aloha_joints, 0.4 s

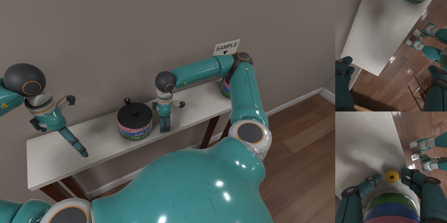R joints 112 67 -74 129 -83 87 106, 390 -130 16, 0 -1 -100, -95 32 0, 43, tips 0 -30 146, 12 30 146, -12 30 146. L joints 117 87 -57 128 -63 102 -78, 373 227 150, 0 1 -100, -87 -50 0, 126, tips 0 88 137, 12 -87 138, -12 -87 138. Torso joints 373. Base. Camera -36 116 651, 56 -35 -75, -47 -88 6
[2.034, 1.521, -0.988, 2.230, -1.093, 1.775, -1.357, 1.00, 0.000, 0.088, 0.137, 0.012, -0.087, 0.138, -0.012, -0.087, 0.138, 1.953, 1.167, -1.284, 2.256, -1.456, 1.517, 1.858, 0.34, 0.000, -0.030, 0.146, 0.012, 0.030, 0.146, -0.012, 0.030, 0.146, 0.373, 0.000, 0.000, 0.000]

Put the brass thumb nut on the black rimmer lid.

[2.034, 1.519, -0.989, 2.227, -1.094, 1.775, -1.358, 1.00, 0.000, 0.088, 0.137, 0.012, -0.087, 0.138, -0.012, -0.087, 0.138, 1.949, 1.167, -1.287, 2.258, -1.462, 1.513, 1.858, 0.27, 0.000, -0.026, 0.146, 0.012, 0.025, 0.146, -0.012, 0.025, 0.147, 0.373, 0.000, 0.000, 0.000]
